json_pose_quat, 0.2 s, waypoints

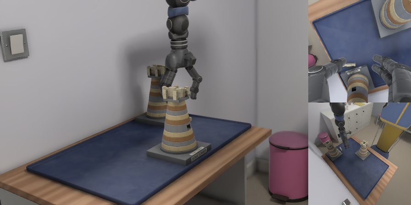R 742 -250 135, -1 0 -100, 43 90 0, 74, tips 0 -49 176, 15 47 178, -15 48 178. Base. Camera -23 945 515, 58 -77 -27, -81 -58 -7
{"arm": {"position": [0.742, -0.250, 0.135], "rotation": [0.002, -0.219, -0.976, 0.001], "gripper": 0.074, "thumb": [0.000, -0.049, 0.176], "index": [0.015, 0.047, 0.178], "middle": [-0.015, 0.048, 0.178]}, "base": [0.000, 0.000, 0.000]}

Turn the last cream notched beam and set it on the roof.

{"arm": {"position": [0.775, -0.321, 0.071], "rotation": [0.002, -0.073, -0.997, 0.003], "thumb": [0.000, -0.049, 0.177], "middle": [-0.015, 0.047, 0.179]}, "base": [0.001, 0.000, -0.001]}
